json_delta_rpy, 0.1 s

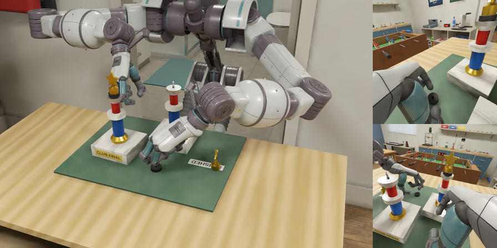R 673 -15 958, 0 41 -91, 100 1 0, 23, tips 24 28 133, 25 88 135, 9 55 93. L 848 149 881, -21 -35 -91, -86 50 0, 28, tips 24 -25 133, 25 -91 135, 9 -55 93. Camera 1710 580 1558, -80 -32 -51, -36 93 -1

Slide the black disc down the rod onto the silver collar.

{"right": {"position": {"x": 0.0, "y": 0.2, "z": 0.0}}, "left": {"position": {"x": 2.9, "y": -2.2, "z": -2.7}, "grip": 0.24}}
